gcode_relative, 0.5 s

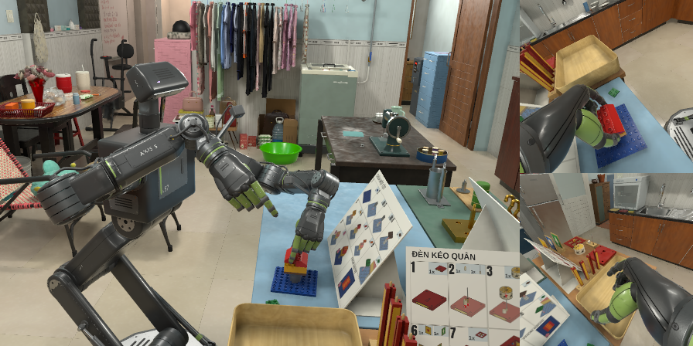R 526 -296 352, 50 41 -76, 64 -77 0, 54, tips 15 0 124, 14 94 125, 7 43 74, -10 40 66, -21 39 60. L 516 -41 96, -30 -8 -95, -24 97 0, 40, tips 15 -8 124, 15 -81 125, 6 -45 63, -10 -43 56, -22 -42 51. Base. Camera 850 -1145 739, -35 88 -33, 92 38 3

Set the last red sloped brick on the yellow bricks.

T1 G91 G1 X0.0 Y0.0 Z0.0 A0.0 B0.0 C0.0 S53.6
T2 G91 G1 X-0.1 Y1.1 Z-4.0 A0.0 B0.0 C0.0 S24.3
